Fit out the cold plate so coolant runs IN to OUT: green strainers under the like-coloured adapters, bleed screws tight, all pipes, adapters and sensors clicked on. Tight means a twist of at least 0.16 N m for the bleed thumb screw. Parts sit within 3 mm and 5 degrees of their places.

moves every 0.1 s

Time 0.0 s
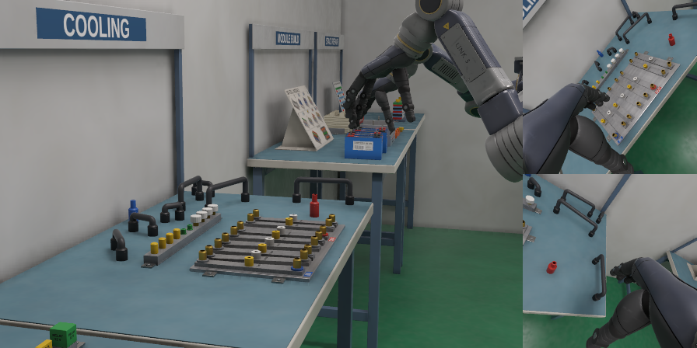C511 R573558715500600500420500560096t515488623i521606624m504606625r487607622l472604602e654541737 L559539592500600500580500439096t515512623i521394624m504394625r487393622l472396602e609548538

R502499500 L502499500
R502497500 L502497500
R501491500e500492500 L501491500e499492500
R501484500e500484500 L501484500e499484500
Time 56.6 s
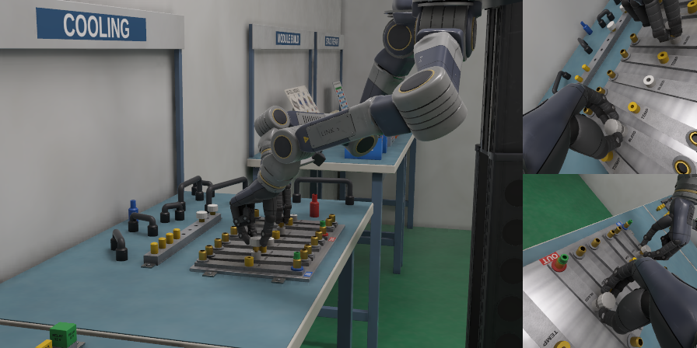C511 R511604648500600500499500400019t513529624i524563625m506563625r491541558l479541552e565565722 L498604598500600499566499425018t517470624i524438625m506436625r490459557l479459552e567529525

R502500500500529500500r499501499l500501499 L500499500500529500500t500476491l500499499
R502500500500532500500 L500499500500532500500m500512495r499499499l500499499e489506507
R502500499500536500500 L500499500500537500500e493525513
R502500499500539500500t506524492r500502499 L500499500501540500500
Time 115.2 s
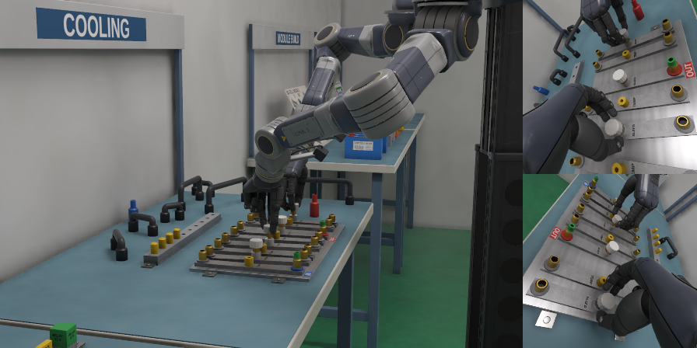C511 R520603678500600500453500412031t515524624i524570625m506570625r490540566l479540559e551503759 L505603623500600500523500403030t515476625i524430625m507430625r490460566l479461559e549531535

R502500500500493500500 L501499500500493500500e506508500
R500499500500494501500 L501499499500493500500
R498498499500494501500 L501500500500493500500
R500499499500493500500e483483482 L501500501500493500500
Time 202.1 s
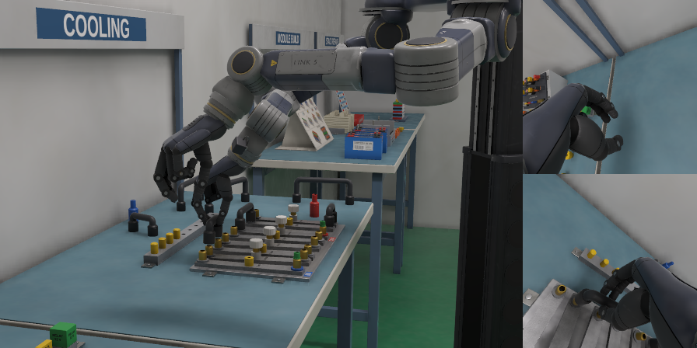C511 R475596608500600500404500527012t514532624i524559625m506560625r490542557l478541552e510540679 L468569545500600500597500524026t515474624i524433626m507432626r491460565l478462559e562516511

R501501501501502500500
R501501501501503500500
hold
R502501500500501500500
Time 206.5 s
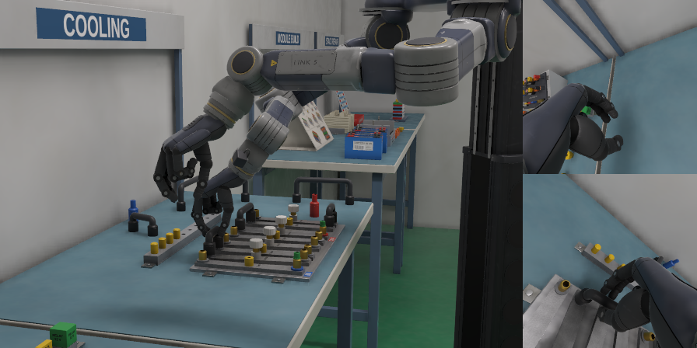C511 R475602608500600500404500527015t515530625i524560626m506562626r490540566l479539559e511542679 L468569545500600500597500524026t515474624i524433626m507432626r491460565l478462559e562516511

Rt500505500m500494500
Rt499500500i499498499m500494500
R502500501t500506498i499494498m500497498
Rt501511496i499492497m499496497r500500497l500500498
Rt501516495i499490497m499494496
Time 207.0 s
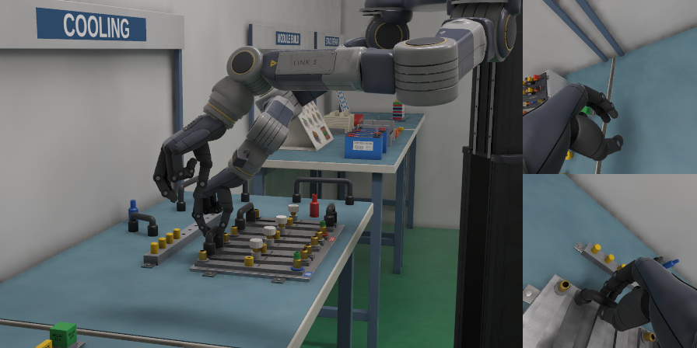C511 R475602608500600500404499527011t515532624i524558626m506559626r490540565l479539558e511542679 L468569545500600500597500524026t515474624i524433626m507432626r491460565l478462559e562516511

Rr500500497l501500497
R502498501t501514496r500500497
R501496501l501501497
Ri497490496m500493497r500500497
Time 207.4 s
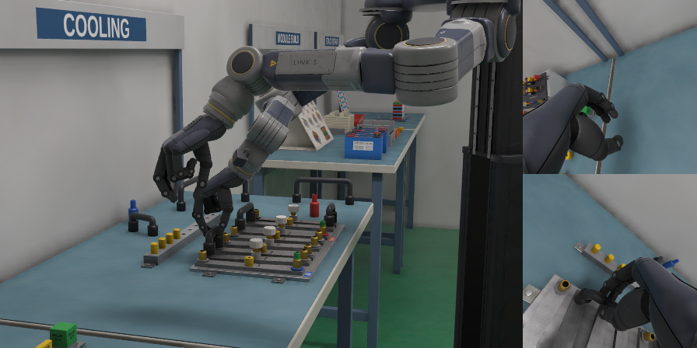C511 R475602608500600500404500527011t515533624i525558626m506559625r491540561l479540555e511542679 L467569545500600500597500524026t515474624i524433626m507432626r491460565l478462559e562516511

hold
Rr500500497l500500498
hold
R502497501500499500500t501511497i499492498m499495498
Rt500504499i500497499m500498499r500500501l500500501
R501497501500499500500t500499500i500501500m500501500
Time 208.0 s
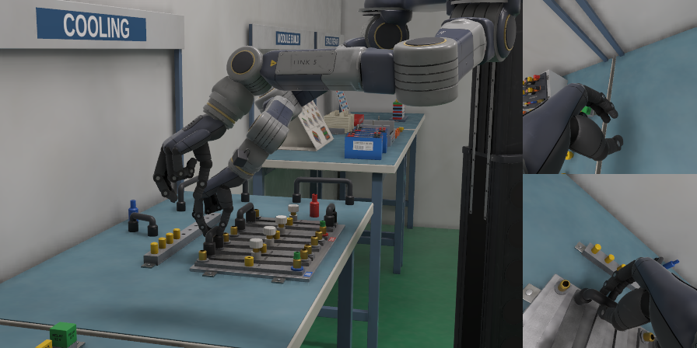C511 R475602608500600500403500526012t516532624i525559627m506560626r491540559l479540553e511542679 L468569545500600500597500524026t515474624i524433626m507432626r491460565l478462559e562516511

Rt500498500i499502500m500502500
R501496501t500497500i499503500m500503500
R501491502500499500500t500496500i500504500m500504500
R498485504500497500500t500496500i500507499m500506500r500500502l500500502
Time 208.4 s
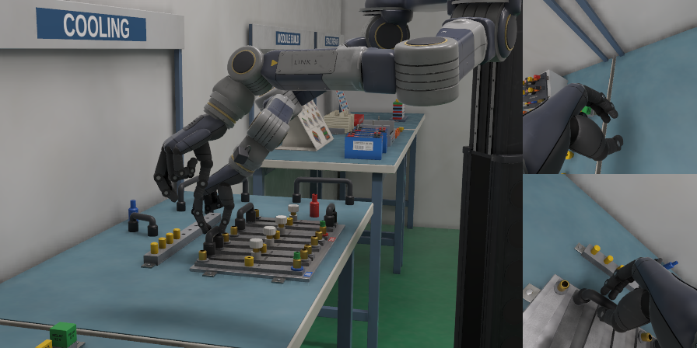C511 R475599608500600500403500525019t515529625i524563626m507563626r491540560l479540554e511541680 L468569545500600500597500524026t515474624i524433626m507432626r491460565l478462559e562516511

R489483512500491500500r499501503l501499503
R482485522500485500500i500503499r499500504l501498503e497487533
R478490528500482500500r499501503l500499503e500486540
R476495530500482500500m500500499r500500502e504487540
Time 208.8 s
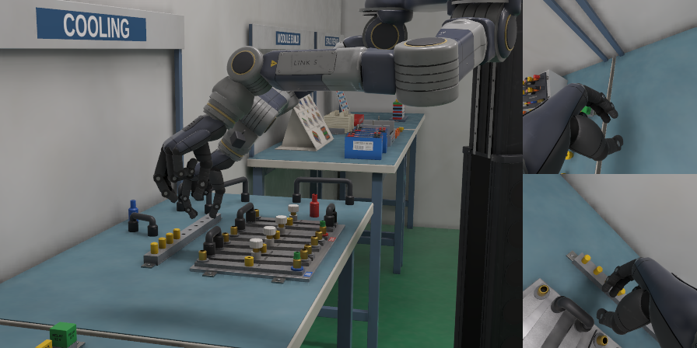C511 R468593616500600501400499506026t515527624i524568625m506568626r490540564l479538557e510536692 L468569545500600500597500524026t515474624i524433626m507432626r491460565l478462559e562516511

R475498530500482500500r500500502e507489537
R475499530499482500500l500501501e508489534
R475501530500482500500e508488530
R475502530500481500500e507487525
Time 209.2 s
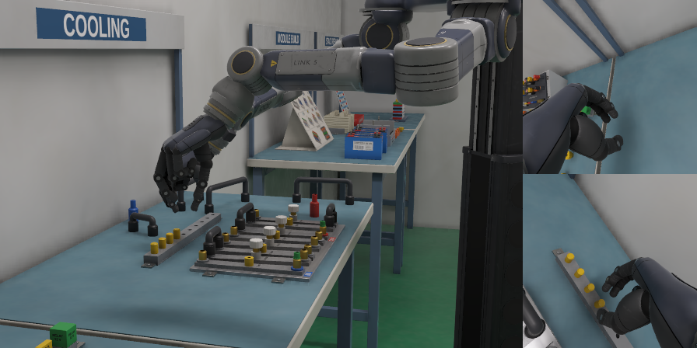C511 R456593629500600500402500478026t515526624i524567625m506567625r490540566l478539559e513531708 L468569545500600500597500524026t515474624i524433626m507432626r491460565l478462559e562516511

R476503529500481500500e505486520
R476503529500482500500e503486515
R475504529500482500500e501487510
R475505529500482500500
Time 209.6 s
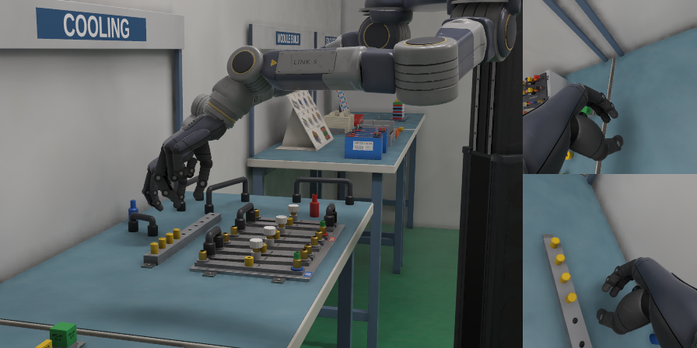C511 R447595640500600501411501455026t515526624i524567625m506567625r490540566l478539559e515525715 L468569545500600500597500524026t515474624i524433626m507432626r491460565l478462559e562516511

R475505529500482500500
R475505529500481500500
R477506528500481500500
R479506525499482501500
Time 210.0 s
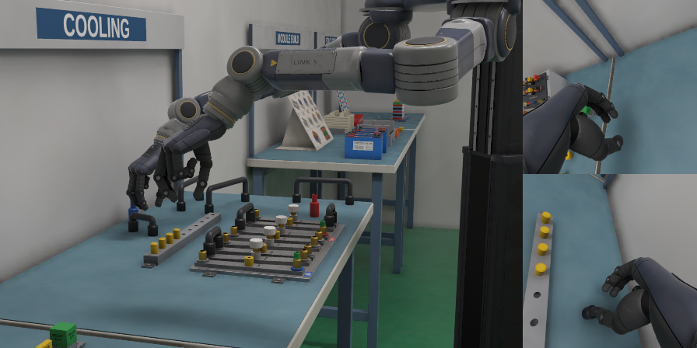C511 R433598655501600501428501430026t515526624i524567625m506567625r490540566l478539559e515528713 L468569545500600500597500524026t515474624i524433626m507432626r491460565l478462559e562516511

R484505520499486501500
R490505513500490501500
R496502507501494501500
R500500502
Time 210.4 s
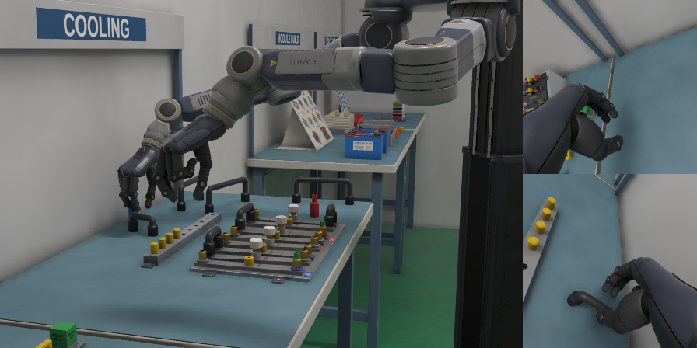C511 R428600661500600500440500420026t515526624i524567625m506567625r490540566l478539559e513530707 L467569545500600500597500524026t515474624i524433626m507432626r491460565l478462559e562516511

R501499500500500500500
hold
hold
hold
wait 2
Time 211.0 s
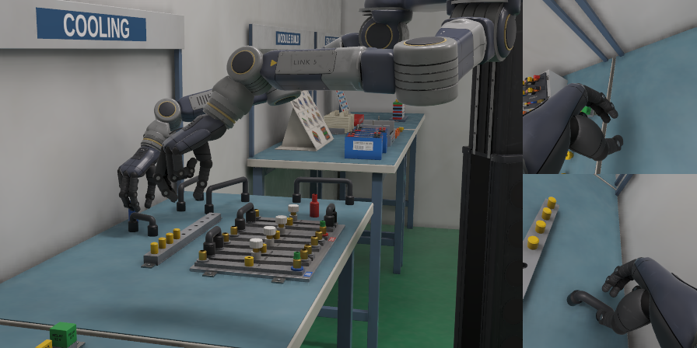C511 R427600661500600500440500420026t515526624i524567625m506567625r490540566l478539559e513530707 L468569545500600500597500524026t515474624i524433626m507432626r491460565l478462559e562516511

R502498499
hold
R502499500
hold
hold
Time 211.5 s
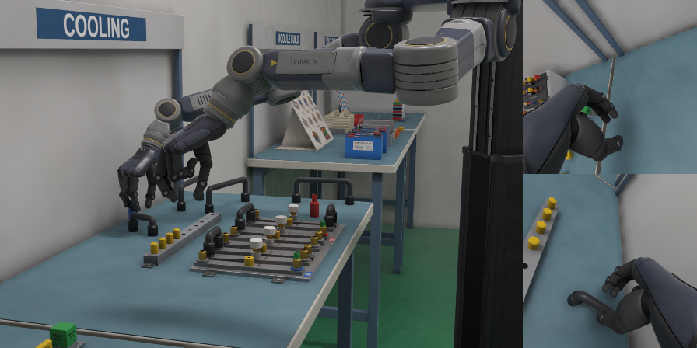C511 R428600661500600500440500420026t515526624i524567625m506567625r490540566l478539559e513530707 L468569545500600500597500524026t515474624i524433626m507432626r491460565l478462559e562516511

R502506500
R502513501500501500500
R502515500
R501513500
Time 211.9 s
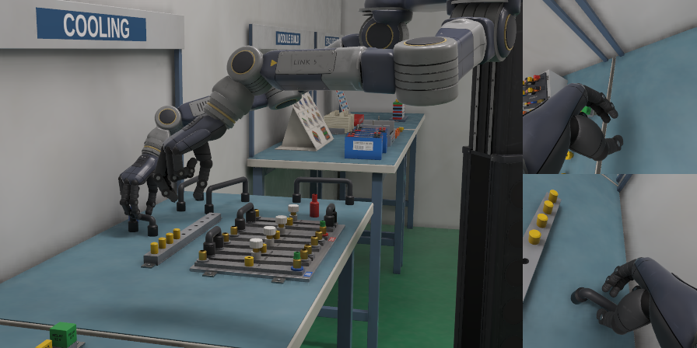C511 R428606661500600500440500420026t515526624i524567625m506567625r490540566l478539559e513533705 L468569545500600500597500524026t515474624i524433626m507432626r491460565l478462559e562516511

R502507500
hold
hold
R501499500
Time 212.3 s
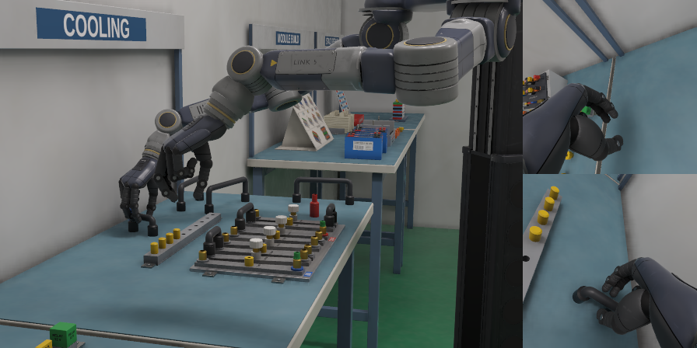C511 R428607661500600500440500420026t515526624i524567625m506567625r490540566l478539559e513534704 L468569545500600500597500524026t515474624i524433626m507432626r491460565l478462559e562516511

hold
hold
Rt500504500i500496500m500496500
Rt500505500i500495500
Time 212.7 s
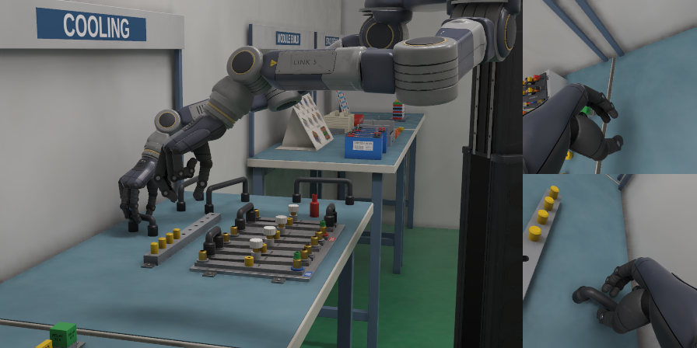C511 R428607661500600500440500420022t515528624i524565625m506565625r490540566l478539559e513534704 L468569545500600500597500524026t515474624i524433626m507432626r491460565l478462559e562516511

Rt500505500i500495500m500496500
Rt500505500i500495500m500496500
Rt500504500i500495500m500496500
Rt500505500i500495500m500495500
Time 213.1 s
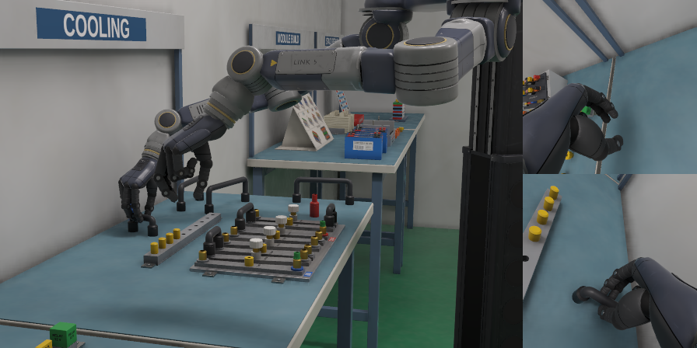C511 R428607661500600500440500420013t515532625i524560626m507561625r490540566l478539559e513534704 L468569545500600500597500524026t515474624i524433626m507432626r491460565l478462559e562516511

Rt500502500i499499500m500499500
Rt500506498i499498499m500499499r500500499l501500499
R502498500500501501500t500509497i499497499m500498499r500500497l501500497
R506490498500503501500t501510497i499495498m499496498e502493512
R511481495500505500500t501508498r500500497l500500497e505489520
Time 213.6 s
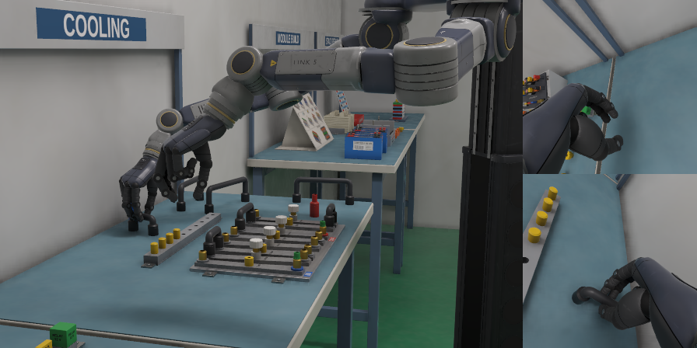C511 R428606661499600500438499421012t515534624i524561626m507561625r490540564l479539557e514533707 L468569545500600500597500524026t515474624i524433626m507432626r491460565l478462559e562516511

R522478490500508500500i499494498m500495498r500500497l500500498e509488527
R532480485500512500500l500500498
R541484481500514500500m500496499r500500497l501501498e514488527
R546487477500514499500e517503519
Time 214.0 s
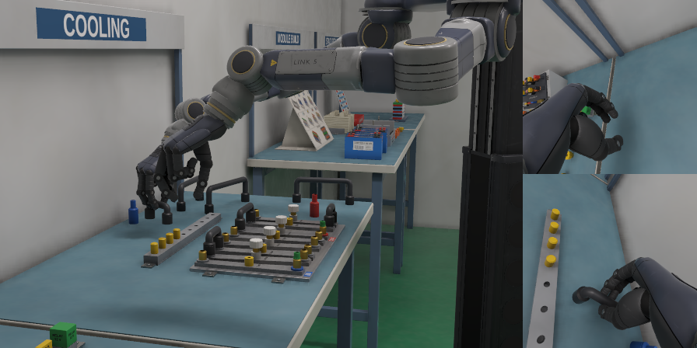C511 R441597655499600501426500433012t515533625i524560625m507560625r490540560l479540554e520527720 L468569545500600500597500524026t515474624i524433626m507432626r491460565l478462559e562515511

R547488475499515499500e518515512
R547488475499516500500t501509498r500501499l500501499e516518506
R548490476500516500500
R548491476500516500500
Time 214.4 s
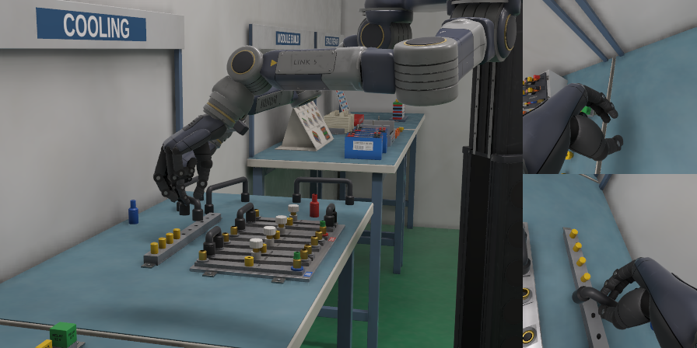C511 R459593646499600500414499449012t515533625i524560625m506560625r490540559l479541553e528534724 L468569545500600500597500524026t515474624i524433626m507432626r491460565l478462559e562516511

R548492475500517500500i500496499r500501499
R548494475500517500500e502523482
R548495475500516499500
R549496476500516499500
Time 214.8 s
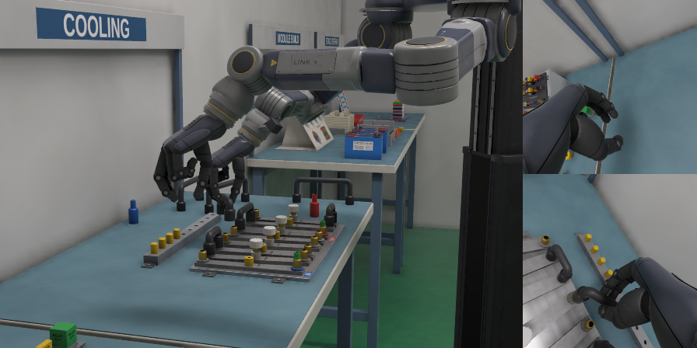C511 R480590635499600500404499472012t515533625i524560626m506561625r490541558l479541553e530545717 L468569545500600500597500524026t515474624i524433626m507432626r491460565l478462559e562516511

R549497476501516500500
R549499475501516500500
R550501475500515500500e498523455
R550502475500515499500e501521452
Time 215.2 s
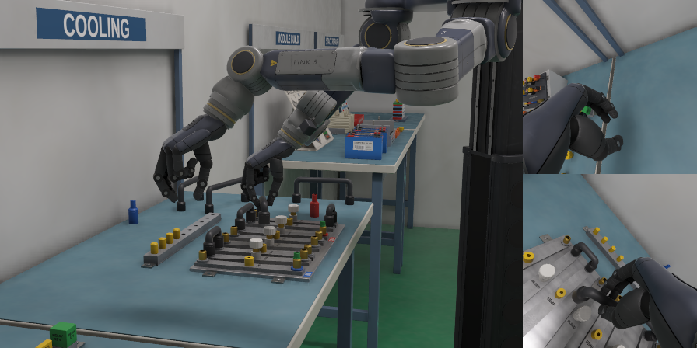C511 R504589623499600499400499499012t515533625i524560626m506561625r490542558l479541553e530556700 L468569545500600500597500524026t515474624i524433626m507432626r491460565l478462559e562516511

R540503481501513499500
R525504489501509500500
R514503494500505500500
R511503496500503500500
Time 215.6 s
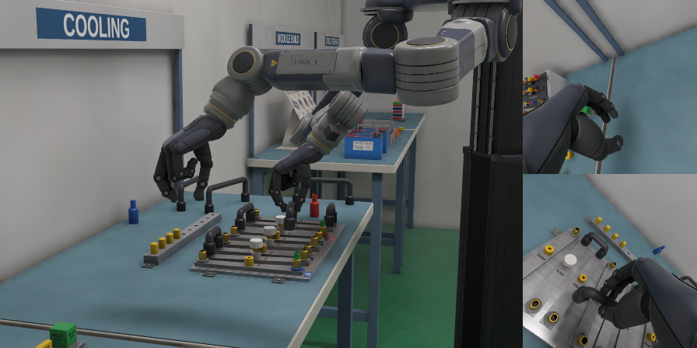C511 R516590616499600500401499513012t515533625i524560626m506561625r490542558l479541553e532562687 L468569545500600500597500524026t515474624i524433626m507432626r491460565l478462559e562516511

R511503496500503500500
R512503495500503499500
R512501491499503500500e513510487
R512498487497503500500e546526484
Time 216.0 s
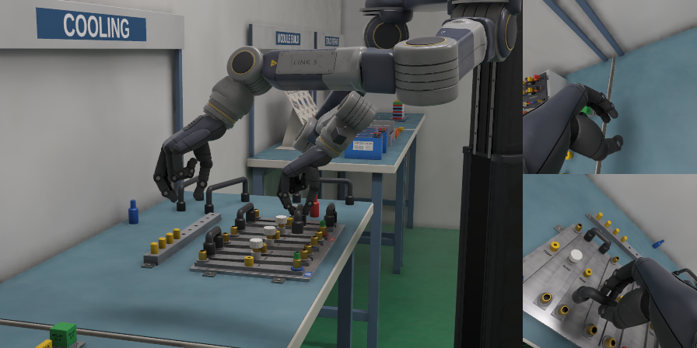C511 R520592614500600500402500517012t515533625i524560626m506561625r490542558l479541553e536565682 L468569545500600500597500524026t515474624i524433626m507432626r491460565l478462559e562516511

R512504496500504500500e571531486
R513513503502506500500e552519492
R512515500501506501500
R506509498500504501500
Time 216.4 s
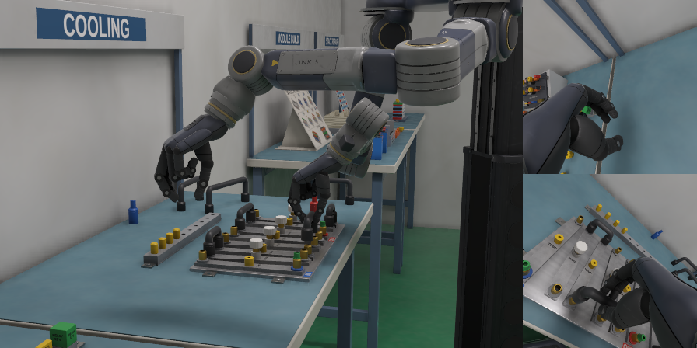C511 R526595612500600500403500525012t515533625i524560626m506561625r490542558l479541553e556573677 L468569545500600500597500524026t515474624i524433626m507432626r491460565l478462559e562516511

R502503500
hold
hold
hold
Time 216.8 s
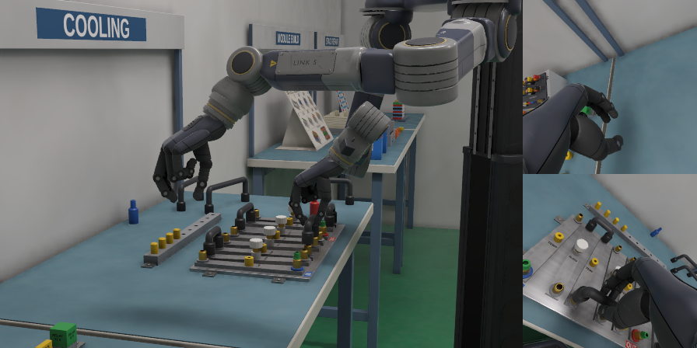C511 R526596611499600500404499527012t515533625i524560626m506561625r490542558l479541553e556573677 L468569545500600500597500524026t515474624i524433626m507432626r491460565l478462559e562516511

hold
hold
R500500502
hold
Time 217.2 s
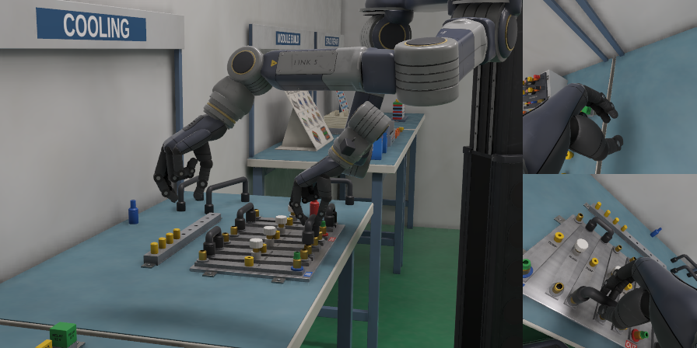C511 R526596611499600500404499527012t515533625i524560626m506561625r490542558l479541553e556573677 L468569545500600500597500524026t515474624i524433626m507432626r491460565l478462559e562516511

hold
hold
R502500500500501499500
R502500500500503499500
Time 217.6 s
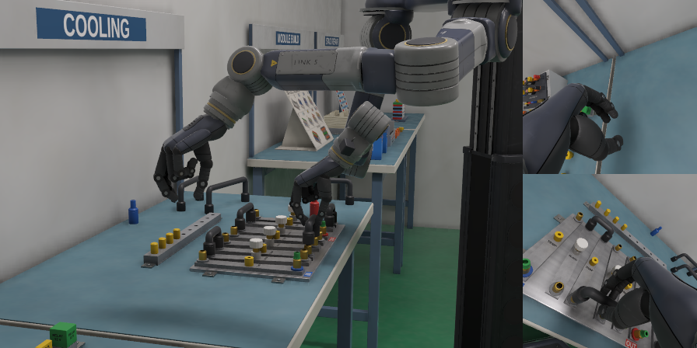C511 R527596612500600500404500527012t515533625i524560626m506561625r490542558l479541553e556573677 L468569545500600500597500524026t515474624i524433626m507432626r491460565l478462559e562516511

R501501501
R501503501
R501506501
R501508501
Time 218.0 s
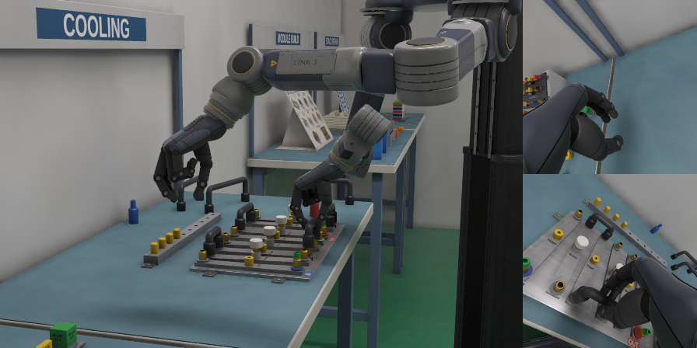C511 R527599611500600500404500529012t515533625i524560626m506561625r490542558l479541553e556573677 L468569545500600500597500524026t515474624i524433626m507432626r491460565l478462559e562516511

R501509501
R501509501t502509497i499495499r499501499
R501505501
hold
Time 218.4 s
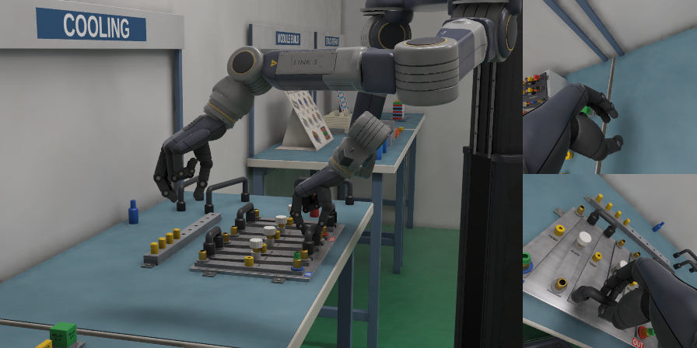C511 R527602612500600500404500529012t516534625i524560626m506561625r490542557l479541552e559574678 L468569545500600500597500524026t515474624i524433626m507432626r491460565l478462559e562516511

R501500501
hold
Rt501507499i499496499
Rt500502500i500499500m500499500
R501500501500499500500t500499500i500501500m500501500
Rt500498500i500502500m500502500
R501501500500500500500t500497500i500503500m500504500
